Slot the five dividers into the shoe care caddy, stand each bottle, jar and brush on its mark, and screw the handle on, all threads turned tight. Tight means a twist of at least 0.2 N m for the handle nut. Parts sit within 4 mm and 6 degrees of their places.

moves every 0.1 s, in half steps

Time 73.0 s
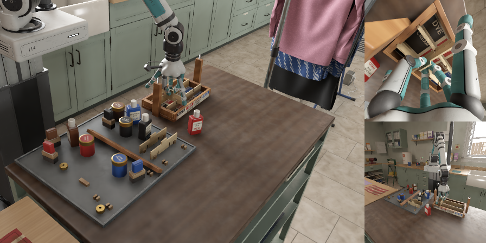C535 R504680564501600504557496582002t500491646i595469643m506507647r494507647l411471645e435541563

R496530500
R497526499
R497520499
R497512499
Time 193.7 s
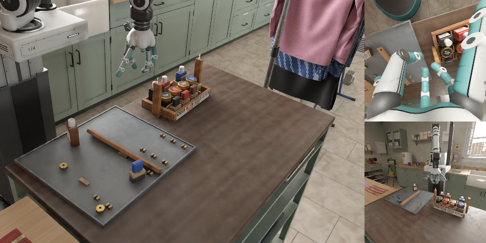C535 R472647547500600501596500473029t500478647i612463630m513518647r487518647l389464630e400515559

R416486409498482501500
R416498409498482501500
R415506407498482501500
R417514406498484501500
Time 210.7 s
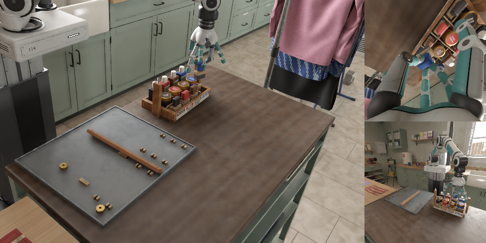C535 R534653581499600499432500574015t500484647i589472645m509513647r491513646l405469643e440548570

R525560572501448497500
R514560544501466497500
R506548519501484497500m498490495r502492496
R500534506
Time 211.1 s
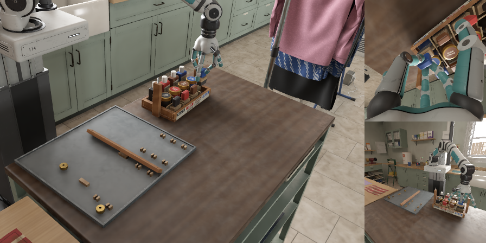C535 R537665590499600499418500557015t500484647i589472645m509513647r491513646l405469643e445558576

R498520501502500499500
R497512499
hold
R497498499499500498500
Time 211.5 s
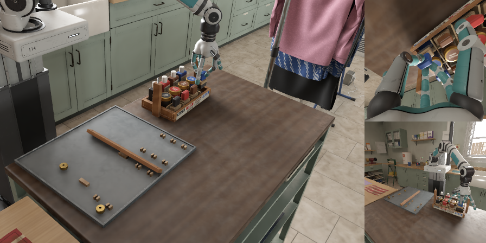C535 R537668590499600500418499557015t500484647i589472645m509513647r491513646l405469643e446561576

hold
Rm499490495r501491496
hold
hold
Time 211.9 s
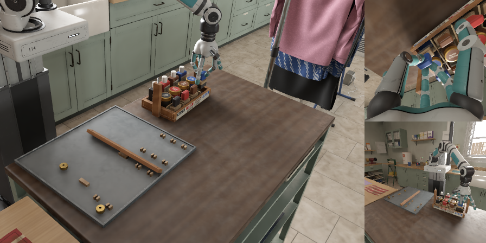C535 R537668590500600500418500557015t500483647i589472645m509512646r491513646l405469643e446560576

R495496498
hold
hold
hold
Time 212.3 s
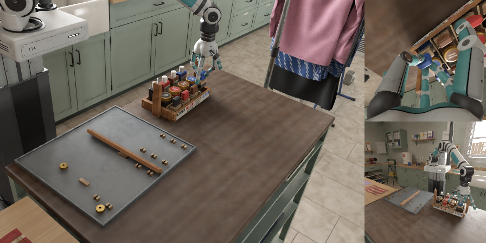C535 R537668590500600500418500557015t500483647i589472645m509512646r491513646l405469643e446560576

R497506499
R497516499
R497528499
R498534501
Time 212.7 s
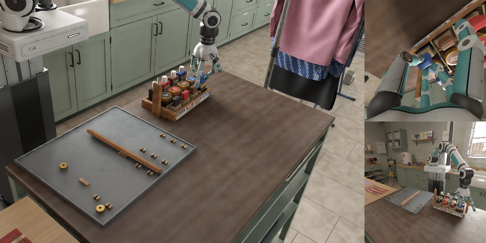C535 R537673590500600500418500557015t500483647i589472645m509512646r491513646l405469643e447562576

R496532500
R496526500
R496518500
R497508499t500510495m499493497r501494497
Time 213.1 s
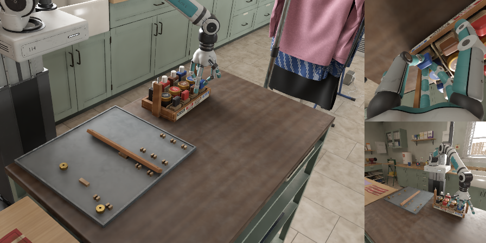C535 R537678590500600500418500557015t500483647i589472645m509512646r491513646l405469643e448566576

Rt500503498m500498499r500498499
Rt500499500m501500500r499500500
Rr499500500
Rt500499500m501501500r499501500
Rr499501500
Rt500498500i503499499m503503500r498503500l498499499
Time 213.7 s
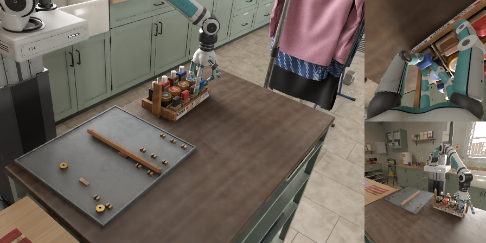C535 R537678590500600500418500557020t500481647i589472645m510514647r490514646l405469643e448566576

Rt500496499m503503500r497503500
Rt500497499i504499498r498502500l498499498
Ri511496493m501502500l492498494
Rt500501500i513496492l491497494
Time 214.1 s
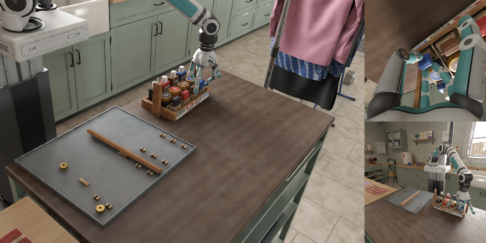C535 R537679590500600500418500557027t500478646i597469641m513517646r488517646l401468641e448566576

R496488500t500501500i516495489r499501500
R496472500i511496492l489497491
R497452499i508497494
R497434499l494498494
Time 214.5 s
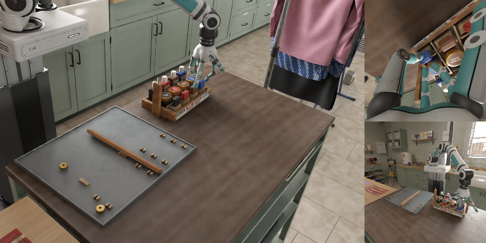C535 R537671590500600500418500557027t500478646i611464631m513517646r487517646l389464631e447563576

R489428489500504500500t500496500i502499498m502503500r498503500
R476434473500512500500t500493500m504506500r496506500
R459442447500524500500i501500499
R442446422500534500500t500496500
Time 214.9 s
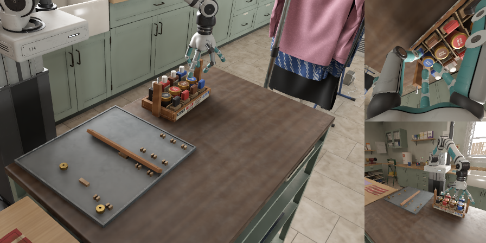C535 R531658582500600500426501567039t500472646i612464629m516522646r484522646l388464629e441550573

R431454405501542502500
R425464401501544502500m501501500
R424474399500544500500
R424480399498546501500
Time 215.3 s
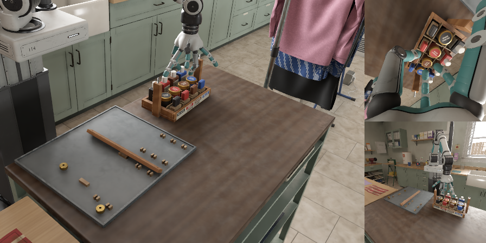C535 R516651560501600500452500588042t500471646i613464629m517523646r483523646l388463629e430535563

R424484397499546503500
R424490397501546502500
R424494397500546500500
R424500397498546501500
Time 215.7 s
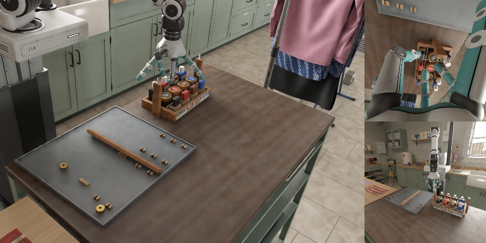C535 R500649537501600501485499599042t500471646i613464629m517523646r483523646l388463629e420527554

R422506398499544503500
R424510397498544501500
R424518399498546501500
R424526399498546501500
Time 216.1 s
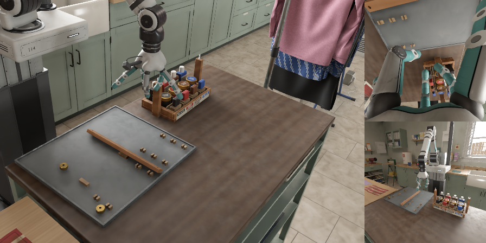C535 R484653514500600500520500598042t500471646i613464629m517524646r483523646l388463629e413524545

R428536402500542500500
R429546406500540500500
R435562414498538501500
R443580424498534501500
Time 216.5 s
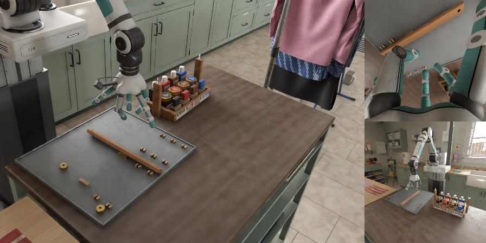C535 R469665494500600501548499588042t500471646i613464629m517523646r483523646l388463629e411526534

R457586442498526501500
R472582464498516501500
R485566484498508501500
R491546495
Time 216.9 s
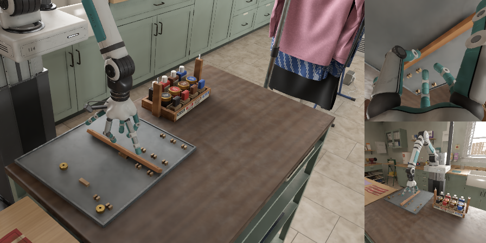C535 R464682487499600501558500582042t500471646i613464629m517523646r483523646l388463629e417536524

R497526499
R498516501
R498508501
hold
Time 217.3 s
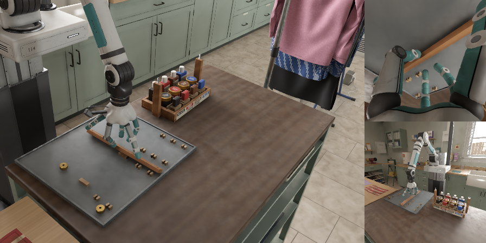C535 R464685487500600500558500582042t500471646i613464629m517523646r483523646l388463629e419538523

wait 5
R498500501
hold
hold
hold
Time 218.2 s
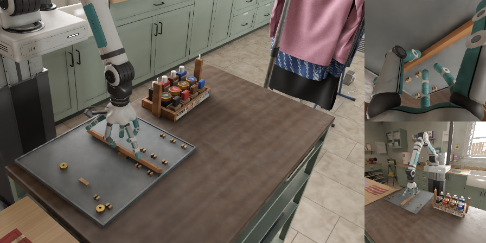C535 R464686487500600500558500582042t500471646i613464629m517523646r483523646l388463629e419539523

R497510499
R498524501
R500526504501502497500
R503520507
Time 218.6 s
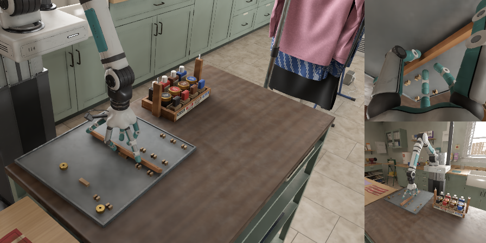C535 R465690488500600500558500581042t500471646i613464629m517523646r483523646l388463629e421541521

R506512509500504500500
R509506511500506500500
R509504511500508500500
R510504513500508500500
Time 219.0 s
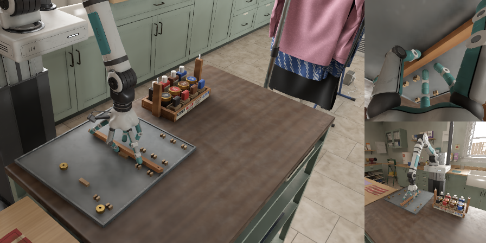C535 R467692490500600500562500579042t500471646i613464629m517524646r483523646l388463629e423543522

R510504513499510498500
R512504513499512498500
R512502514500514500500
R515500516500514500500
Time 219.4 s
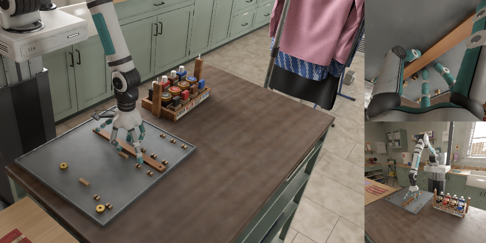C535 R470693493500600500568500573042t500471647i613464629m517523646r483523646l388463629e425544523

R509500511500510500500
R502500506500508500500
hold
Rt500501500
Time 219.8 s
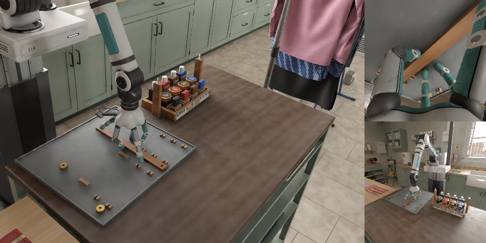C535 R471693495500600500573500569042t500470647i613464629m517523646r483523646l388463629e426544524

R497498499
hold
R497498499500498500500m499499500r500499500
R500498494500492500500t500502499
R502498488500486500500t500508497i497501503m496495498r503495498l501500501
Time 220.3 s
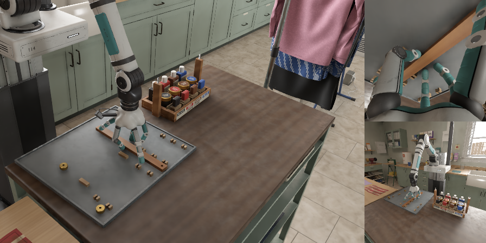C535 R472693494500600500570500572040t500472646i613464629m516523646r483523646l388463629e426544524

R503498486500482500500t500514494i494502505m493491495r507491496l503501503
R503498486500480500500t500516493i494502505m492488494r509489494l505502505
R501498491499486498500t500511495i494502505m494492496r506492496l506502505
Rt500492504i505498496m504505503r496505503l497499498
